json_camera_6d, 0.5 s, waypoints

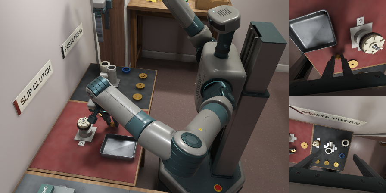R -195 -305 1169, -3 77 64, 10 -63 77, 128. L -132 109 1019, 6 51 86, -97 -19 17, 24. Base. Camera 770, 4 -77 -64
{"right": {"position": [-0.195, -0.305, 1.169], "rotation": [-0.995, -0.088, 0.054, 0.098, -0.633, 0.768], "gripper": 0.128}, "left": {"position": [-0.132, 0.109, 1.019], "rotation": [-0.249, 0.840, -0.483, -0.967, -0.186, 0.174], "gripper": 0.024}, "base": [0.000, 0.000, 0.000]}

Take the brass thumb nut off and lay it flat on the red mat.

{"right": {"position": [-0.195, -0.305, 1.169], "rotation": [-0.995, -0.088, 0.054, 0.098, -0.633, 0.768], "gripper": 0.128}, "left": {"position": [-0.131, 0.113, 1.017], "rotation": [-0.203, 0.975, -0.088, -0.968, -0.187, 0.168], "gripper": 0.016}, "base": [0.000, 0.000, 0.000]}
